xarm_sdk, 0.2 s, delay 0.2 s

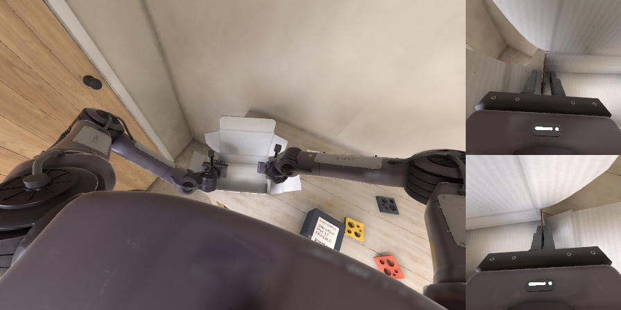R 486 -21 829, 51 10 -85, 21 -98 1, 2. L 432 211 817, 72 15 -68, 21 -98 0, 26. Base. Camera 119 24 1500, 48 17 -86, 34 -94 0
right.set_servo_cartesian([486.1, -21.2, 828.7, 179.6, -31.4, 12.1])
right.set_gripper_position(18)
left.set_servo_cartesian([432.5, 211.4, 817.0, 179.9, -47.1, 12.1])
left.set_gripper_position(204)
base.move(0.0, 0.0, 0.0)

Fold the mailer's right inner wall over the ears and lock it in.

right.set_servo_cartesian([481.8, -23.2, 822.1, 179.3, -37.5, 12.2])
right.set_gripper_position(0)
left.set_servo_cartesian([432.7, 211.9, 816.1, 179.9, -47.3, 12.1])
base.move(0.1, 0.2, 0.0)
